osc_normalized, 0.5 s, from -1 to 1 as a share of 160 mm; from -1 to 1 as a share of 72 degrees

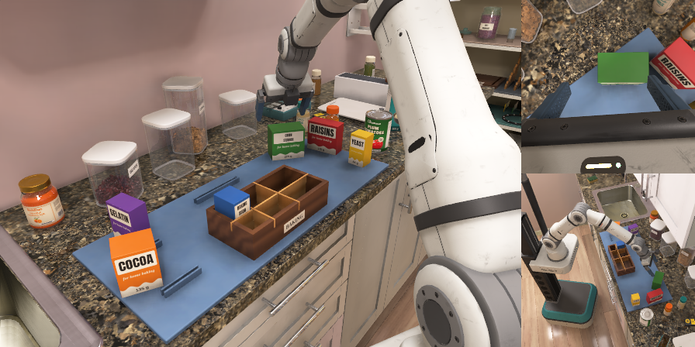R 771 -122 155, 50 -7 -86, -12 -99 1, 109. Camera -93 297 503, 81 -33 -48, -39 -92 -2

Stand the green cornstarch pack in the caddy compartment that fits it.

[0.192, -0.172, -0.146, 0.005, -0.014, -0.052, -0.98]
